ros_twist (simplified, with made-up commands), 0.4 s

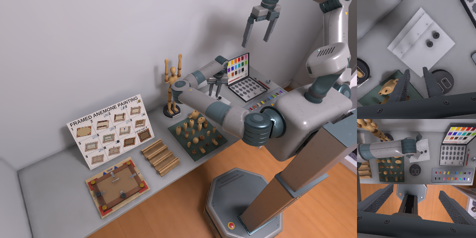R 442 -23 601, 0 0 -100, 0 -100 0, 128. L 585 36 141, -1 0 -100, -37 -93 0, 36. Base. Camera -229 780 1132, 56 -33 -76, -46 -89 5

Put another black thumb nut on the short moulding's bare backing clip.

right_twist: {linear: {x: 0.000, y: -0.001, z: 0.000}, angular: {x: 0.00, y: 0.00, z: 0.00}}
right_gripper: {position: 0.128}
left_twist: {linear: {x: 0.062, y: -0.134, z: -0.137}, angular: {x: 0.00, y: 0.01, z: 0.32}}
left_gripper: {position: 0.036}
cmd_vel: {linear: {x: 0.000, y: 0.000}, angular: {z: 0.000}}
